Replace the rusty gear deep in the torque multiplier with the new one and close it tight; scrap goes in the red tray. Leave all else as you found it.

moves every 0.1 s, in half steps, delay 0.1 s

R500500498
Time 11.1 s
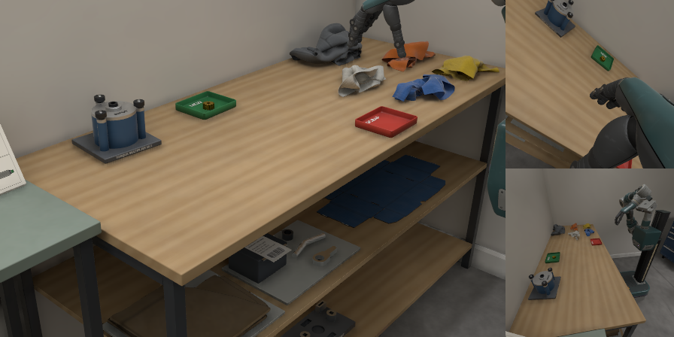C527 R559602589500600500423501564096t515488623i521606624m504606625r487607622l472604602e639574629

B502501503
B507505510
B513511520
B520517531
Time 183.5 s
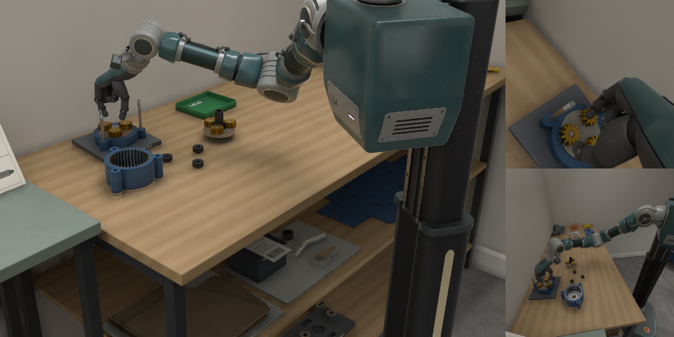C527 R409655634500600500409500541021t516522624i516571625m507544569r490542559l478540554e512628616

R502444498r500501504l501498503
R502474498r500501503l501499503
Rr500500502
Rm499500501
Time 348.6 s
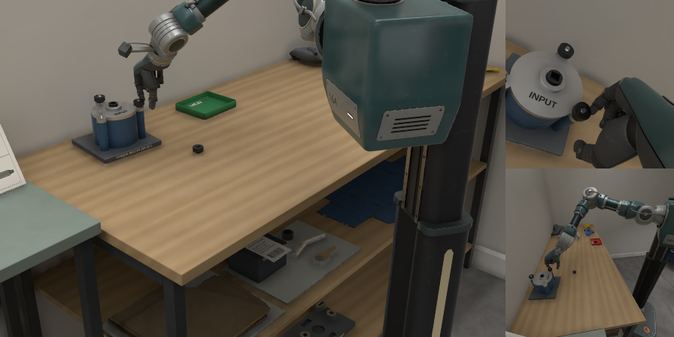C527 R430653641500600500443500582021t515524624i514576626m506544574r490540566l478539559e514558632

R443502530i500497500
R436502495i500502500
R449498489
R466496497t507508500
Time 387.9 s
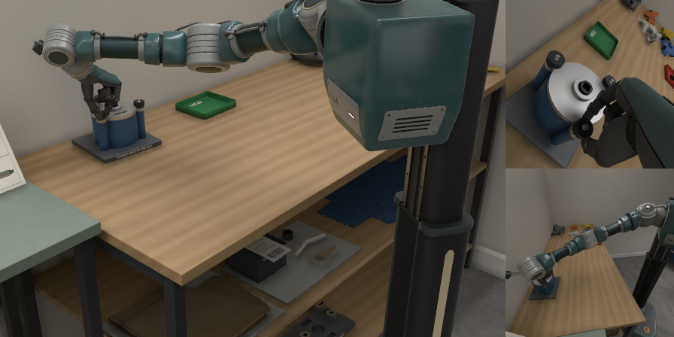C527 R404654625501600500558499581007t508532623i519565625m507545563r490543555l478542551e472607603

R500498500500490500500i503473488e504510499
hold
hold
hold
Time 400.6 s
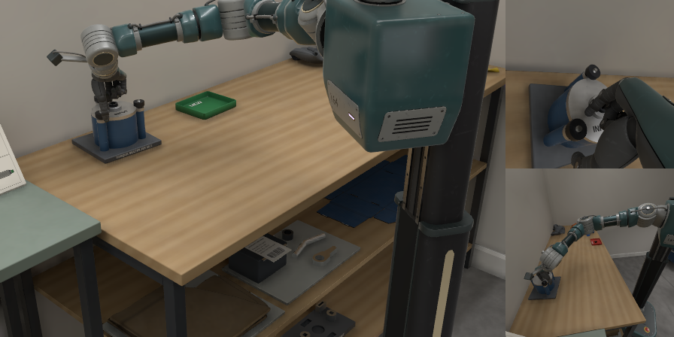C527 R406654627502600502486499599035t513510622i518576627m507544574r490540565l479540558e489594622

Ri497513498l501500500
Rt501502501i496513499
Ri495513499
Ri495514500
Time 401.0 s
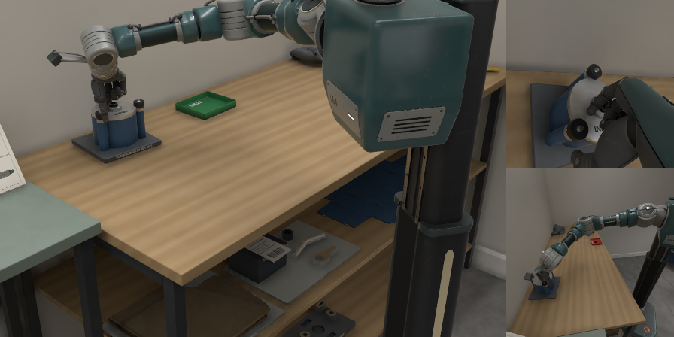C527 R406655627502600501485499599034t514512623i517577624m507544574r490540566l479539559e490594622

Ri495514500
Rt501501501i495514500
Ri496514499
hold
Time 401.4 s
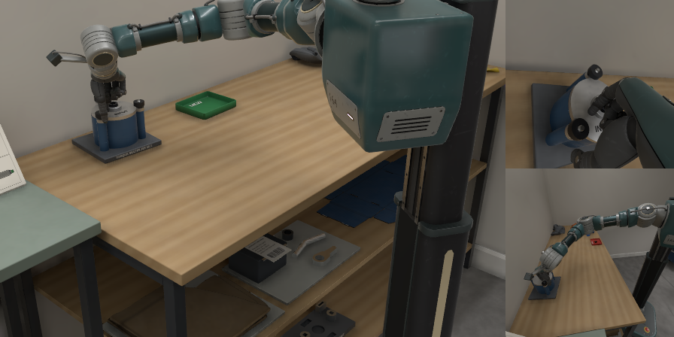C527 R405655627502600501485499599033t515513624i515578624m507544574r490540566l479539559e490594622

R500486498500500502500i496515500
R486472482499500504500
R483466477
R485472478i501499501
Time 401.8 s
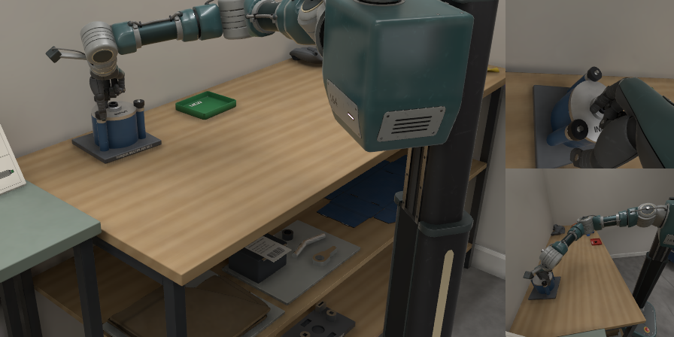C527 R405653626501600500484500599035t515513625i513584624m507544574r490540566l479539559e489594622

R492480487i503490501
Ri503489501
hold
Ri501497500
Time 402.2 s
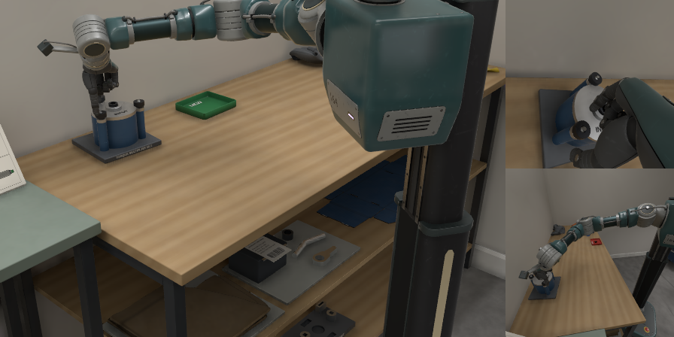C527 R402648623500600501485499599035t515513625i514584625m507544574r490540566l479539559e487594620

hold
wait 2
R500498498
hold
hold
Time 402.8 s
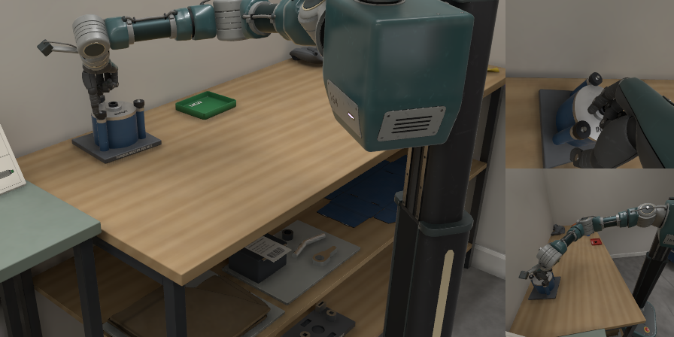C527 R402648623500600501485499599034t515514625i515581625m507544574r490540566l479539559e486594620

hold
R504504501500486500500t500503499i500496500
R508510503500474500500t500504499i500495500
R510512503500470500500i500495500
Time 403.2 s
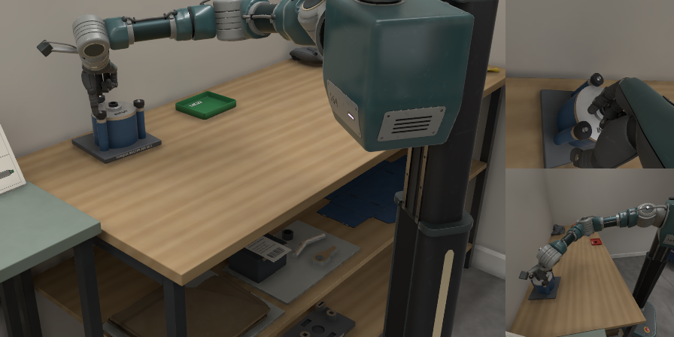C527 R401649623500600501481499598033t515514625i515580625m507544574r490540566l479539559e487594621

R508510503500470500500t500504500i500495500
R508510503500470500500
R508510503498472502500t500503500i500496500
R508512503498472502500t500514498i501486497m500500498r500501498l500500498
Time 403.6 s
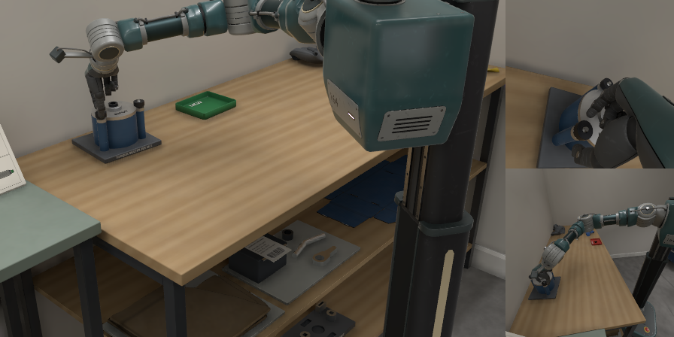C527 R403652624500600501459500591024t516519624i515573625m507544574r490540566l479539559e493591625

R507510505500472500500t500502500i500497500m499500500r500501500l500499500
R506506501500482500500t500498501i500504501r500500501
R504502499i499507501m500500501l500500501
hold
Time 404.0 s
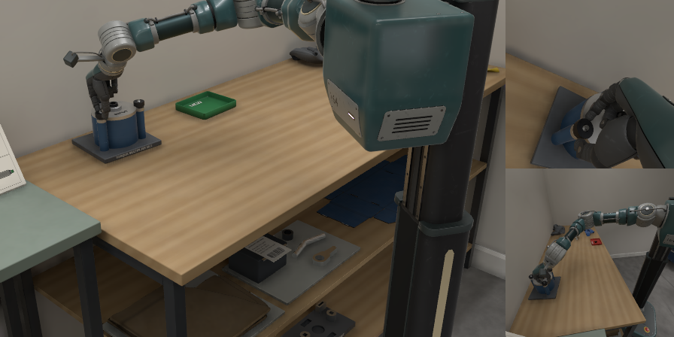C527 R404654625500600500443500582018t515524624i516569625m506544574r490541566l479539559e497588627

Ri500501500
Rt500505500i500496500
Rt500508500i500495500
Ri500494500
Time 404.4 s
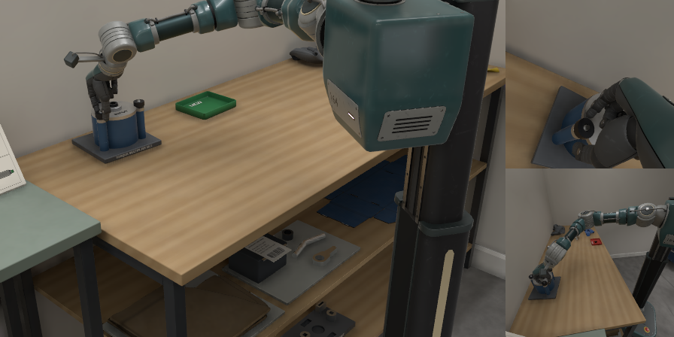C527 R404654625500600500443500582022t515522625i515573626m506544574r490540566l479539559e497588627

Rt500506500i500494500
Rt500501500i500494500
Rt500506498i501494498r500500499
Rt502519494i503482494m500500497r500500497l500500498
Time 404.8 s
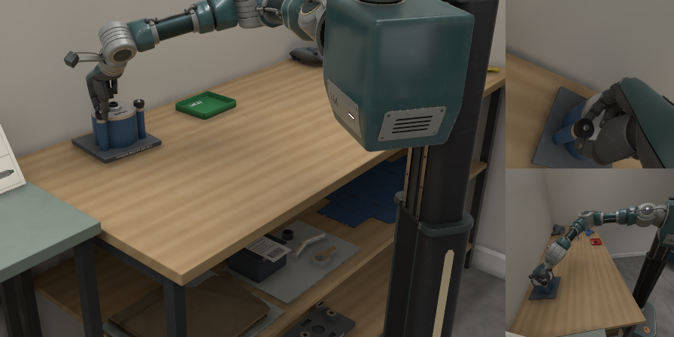C527 R404654625500600500443500582013t515528625i515567626m506544574r490540566l479539559e497588627

Rt503531487i505471488
Rt503534485i505469486m500500497r500500497l501500497
Rt504533486i506468486m500500497r500500497
Rm500500497r500500497l501501498
Rm500500497r500500497l500500498
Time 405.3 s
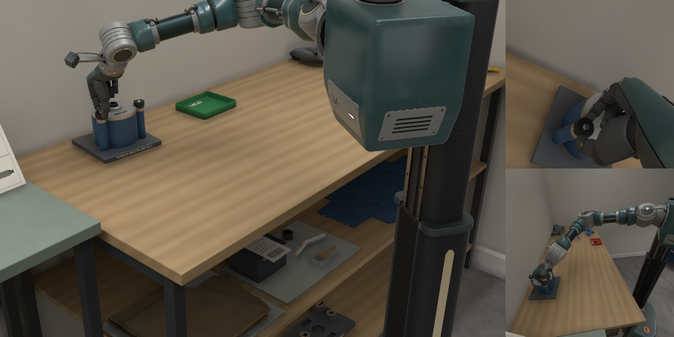C527 R404654625500600500443500582009t515530624i515566625m507544571r490540562l479539556e497588627

Rm500500497r500500497l500500498
R500496498500502500500
R500496498500512500500m500500497r500501497l500501498
R501498496500524502500
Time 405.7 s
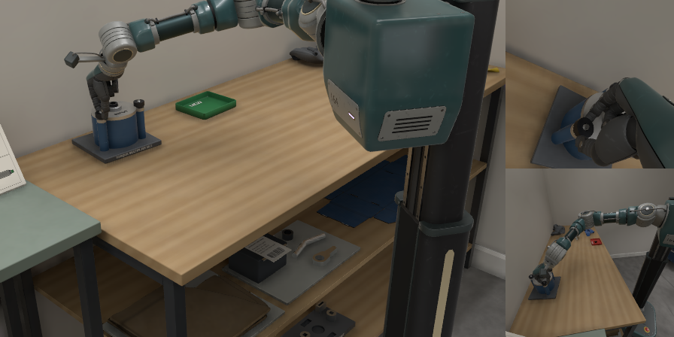C527 R404654625500600500444500583010t515530624i515565625m507544567r491540559l479540554e497588627

R501498496500528502500m500500497l500501498
R502496498500530500500
R502496498500530500500m500501498r499501499l500501499
R501496496500532500500
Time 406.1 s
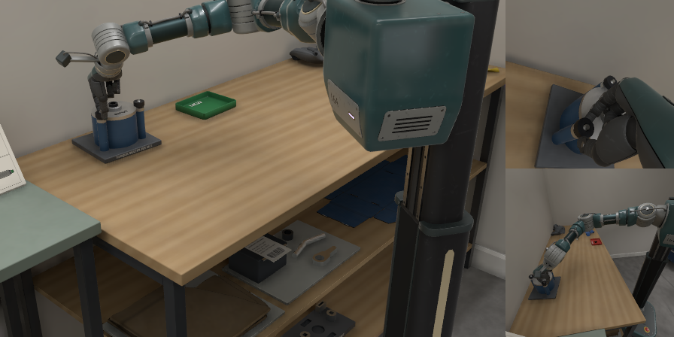C527 R404654625500600500458500591009t513530624i515565625m507544564r491541557l479541552e494591625

R503496496500532500500
R503498496500530500500t510532486i506470487r500502499
R503496496500530500500
R503496496500530500500
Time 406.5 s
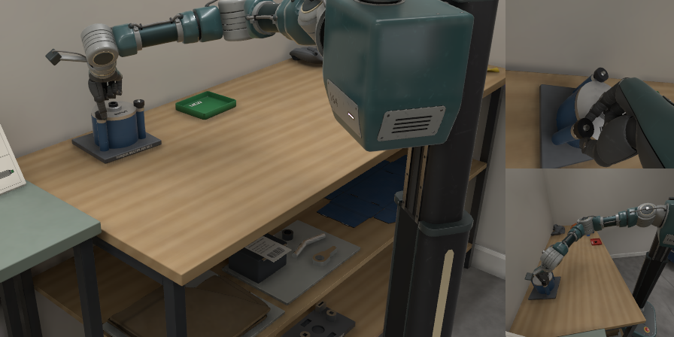C527 R404654625500600500482500598009t509531624i515565625m507545563r490542556l478542551e489595622

R503496496500524500500t513532486
R502498498500490500500
hold
hold
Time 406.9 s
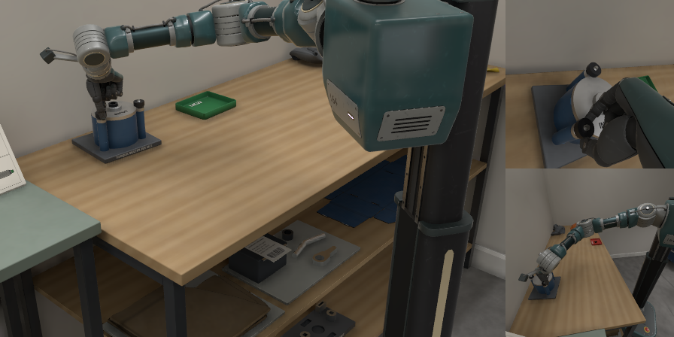C527 R404654625500600500492500600009t510531624i515565625m507545563r490543556l478542551e487596620

hold
hold
R502498498500500500500
Rt512532486
hold
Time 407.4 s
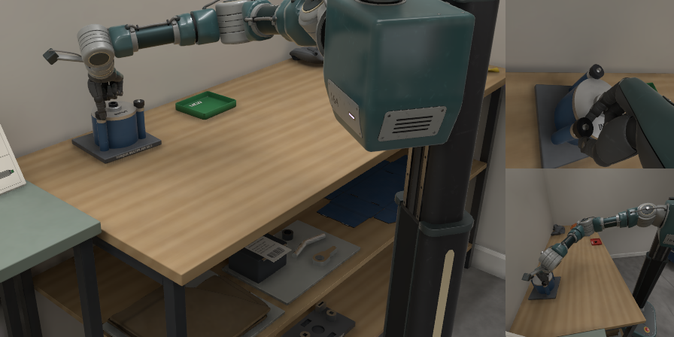C527 R404654625500600500488500599009t512531624i515565625m507545563r490543556l478542551e488596621

hold
Rt508522492i503480493
Rt502505499i501495499
Rt500499500i500501500
Rt500499500i500501500
Rt501499500i500502500
Rt501498500i500502500
Rt502491500i500507500m500499503r500499502l500499501
Rt503486500i500512500m500499507r500496503l500499504
Rt503489500i500509500m500498507r500499505l500499503
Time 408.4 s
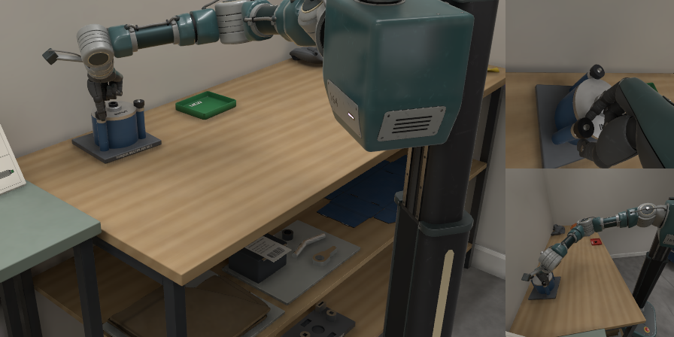C527 R404654625500600500488500599017t512526624i515570625m507545563r490543556l478541551e488596621

Rt502495500i500503500m500499507r500499503l501499505
Rm499500505r500501505l500500503
Ri500499500l500500503
R502494498m500501502r500501503l500500502
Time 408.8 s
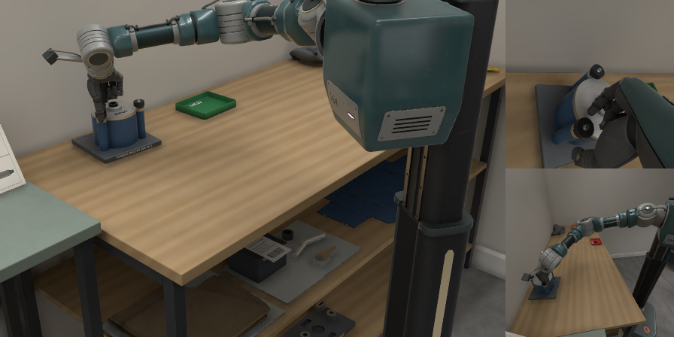C527 R404654625500600500488500599030t514515624i515578625m507543572r490541561l478540556e488596621

R502484498r500500502
R502472498
R502464498l501499501
R502464498r500499501
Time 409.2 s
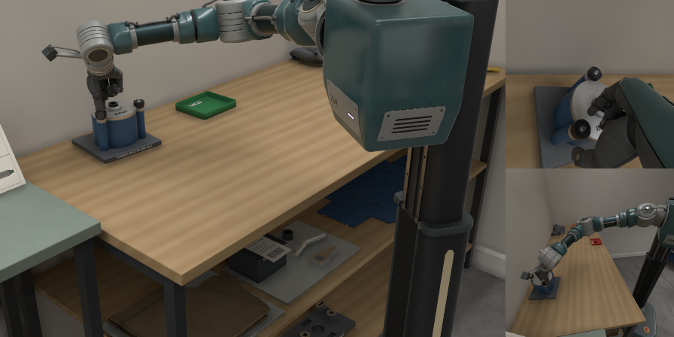C527 R404651625500600500488500599030t515515624i515578625m506544574r490541565l478540558e488595621

R502478498
hold
hold
hold
hold
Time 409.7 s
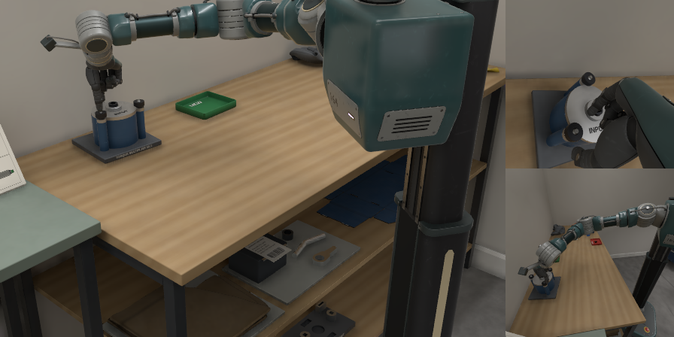C527 R404647625500600500488500599030t515515624i515578625m507544574r490540566l479539559e488594621

R504498501
hold
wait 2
R509474495500496500500t500496500i500504500
R515450492500488500500t500491500i500510500
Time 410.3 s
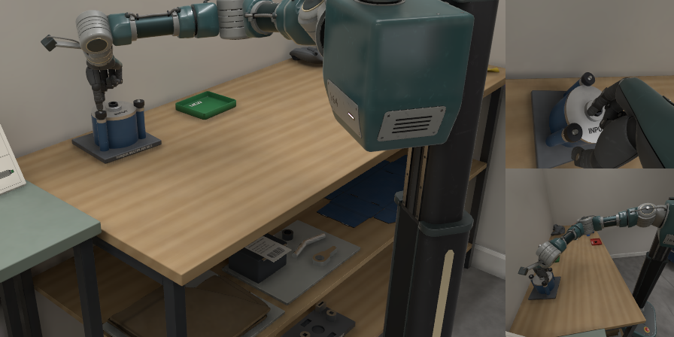C527 R404647625500600500488500599030t515515624i515578625m507544574r490540566l479539559e488594621

R529436484500478502500t500486500i500515500
R542436474500472502500t500483500i500517500
R555440469500470500500t500482499i500517499
R559446466500468500500t501486498i501513498
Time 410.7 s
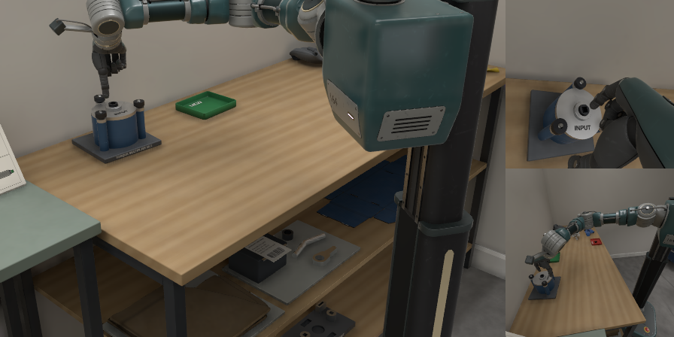C527 R409635622499600500474500597052t514502624i515593626m507544574r490540566l479539559e495587627

R560450464500468500500t501492499
R560454464498468498500
R555458467498474498500
R546466472500480500500
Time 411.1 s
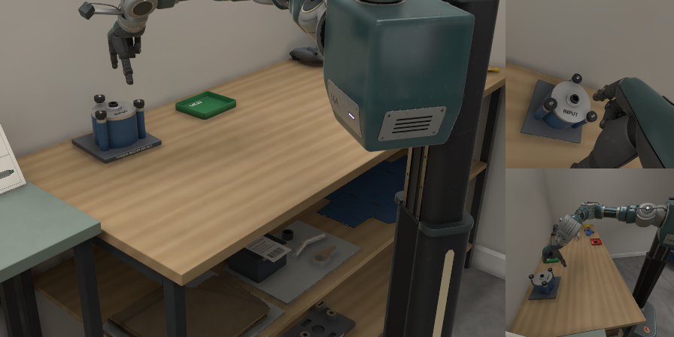C527 R422624615500600500452499588072t515488623i516606624m507544574r490540566l479539559e508574632

R527480484
R509492493
hold
hold
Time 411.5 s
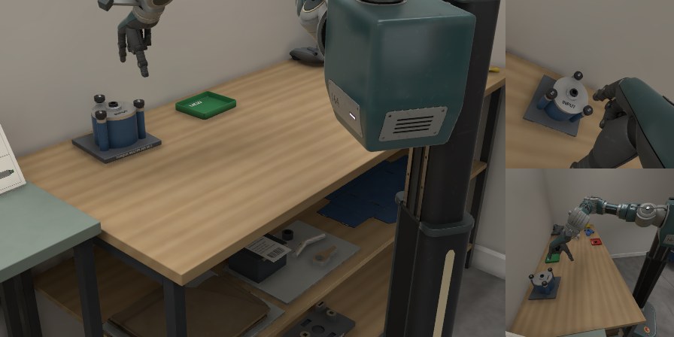C527 R428620611499600501444499583072t515488623i516606624m507544574r490540566l479539559e514569633

hold
hold
hold
hold
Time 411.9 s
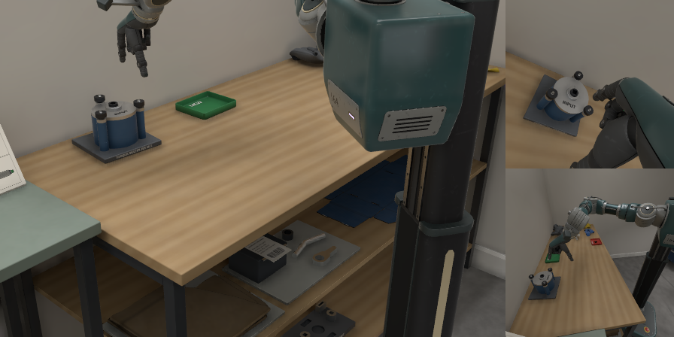C527 R428620611500600500444500583072t515488623i516606624m507544574r490540566l479539559e514569633

hold
hold
hold
hold
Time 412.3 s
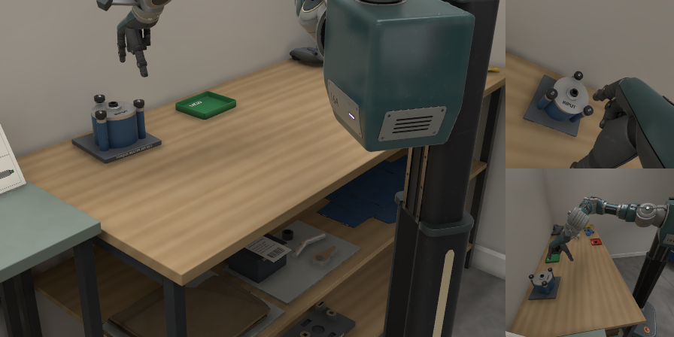C527 R428620611500600500444500583072t515488623i516606624m507544574r490540566l479539559e514569633

done
